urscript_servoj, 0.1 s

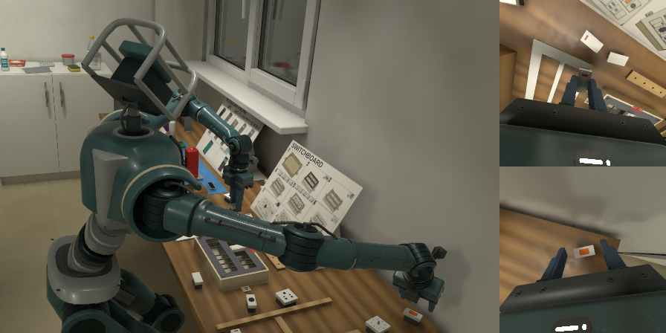R joints 86 46 -101 41 -60 53 -42, 667 -438 71, 47 24 -85, 46 -89 0, 62. L joints 103 41 -109 116 -86 76 -93, 398 148 97, 0 0 -100, 25 -97 0, 21. Torso joints 271. Base. Camera -194 -1115 814, 41 83 -38, 91 -41 9
servoj([1.4972, 0.7994, -1.7710, 0.7082, -1.0471, 0.9256, -0.7332]) # right
rq_move(110) # right
servoj([1.7979, 0.7243, -1.9078, 2.0238, -1.4976, 1.3283, -1.6284]) # left
rq_move(206) # left
set_torso([0.271])
set_base([0.000, 0.000, 0.0000])

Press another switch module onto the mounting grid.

servoj([1.4980, 0.7999, -1.7710, 0.7091, -1.0473, 0.9260, -0.7326]) # right
servoj([1.8058, 0.6027, -1.8895, 2.0729, -1.4876, 1.3150, -1.5577]) # left
rq_move(232) # left
set_base([0.000, 0.000, 0.0002])
